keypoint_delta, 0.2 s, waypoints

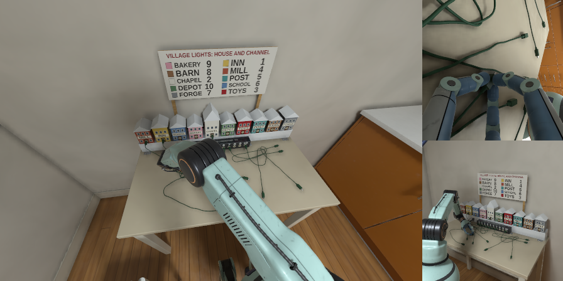R -5 685 396, 81 58 -2, 32 -47 -82, 8, tips 0 -13 146, 8 4 144, -12 8 146. Base. Camera 1503, 0 71 70, 100 0 0

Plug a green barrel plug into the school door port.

R487495499504496493498504507t500503499i501500500m503495498
